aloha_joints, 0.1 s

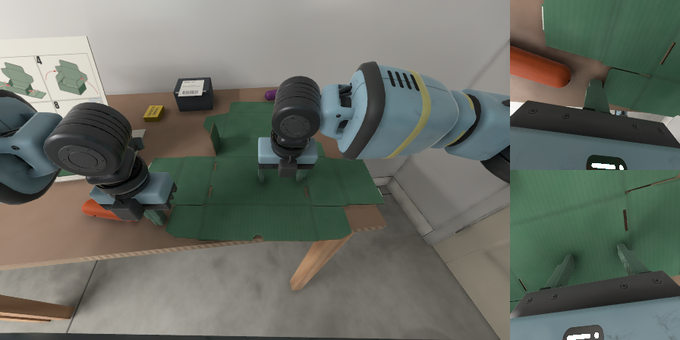R joints 126 23 -92 104 83 -87 81, 508 -58 16, 19 0 -98, 1 -100 0, 80. L joints 128 52 -94 130 93 -88 78, 397 203 12, 0 -1 -100, 1 -100 1, 0. Torso joints 333. Base. Camera 214 1 371, 66 1 -75, 1 -100 0
[2.242, 0.914, -1.645, 2.269, 1.632, -1.530, 1.364, 0.00, 2.195, 0.408, -1.602, 1.821, 1.443, -1.521, 1.412, 0.73, 0.333, 0.000, 0.000, 0.000]

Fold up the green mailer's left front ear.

[2.238, 0.888, -1.643, 2.256, 1.630, -1.529, 1.376, 0.00, 2.169, 0.407, -1.622, 1.813, 1.424, -1.499, 1.409, 0.73, 0.332, 0.000, 0.000, 0.000]
